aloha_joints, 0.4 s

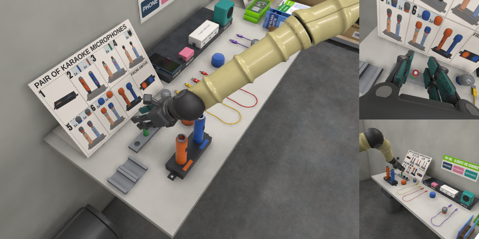R joints 113 7 49 89 58 36 91, 923 146 105, 69 24 -69, 32 -95 -1, 34. Torso joints 639. Base. Camera 426 439 815, 45 -42 -79, -67 -74 1
[1.973, 0.130, 0.854, 1.553, 1.005, 0.623, 1.582, 0.31, 0.639, 0.000, 0.000, 0.000]

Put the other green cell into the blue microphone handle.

[1.937, 0.127, 0.853, 1.544, 0.954, 0.627, 1.613, 0.31, 0.639, 0.000, 0.000, 0.000]
